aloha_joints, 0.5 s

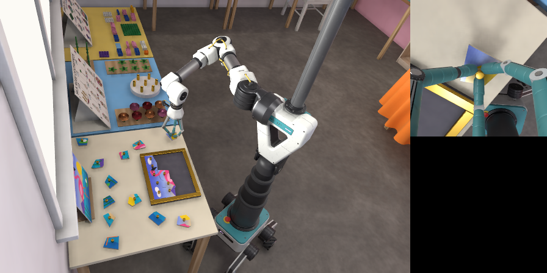R joints 93 128 -109 127 -102 75 26, 166 -490 56, 0 0 -100, -91 42 0, 8, tips 0 -8 199, 9 5 199, -10 6 199. Torso joints 330. Base. Camera 1061 311 1328, -58 -39 -72, -67 72 16
[1.630, 2.229, -1.905, 2.217, -1.783, 1.311, 0.452, 0.04, 0.000, -0.008, 0.199, 0.009, 0.005, 0.199, -0.010, 0.006, 0.199, 0.330, 0.000, 0.000, 0.000]

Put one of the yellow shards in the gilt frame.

[1.709, 1.846, -1.928, 2.148, -1.749, 1.355, 0.830, 0.00, 0.000, -0.001, 0.196, -0.001, 0.000, 0.195, 0.000, 0.000, 0.195, 0.330, 0.000, 0.000, 0.000]
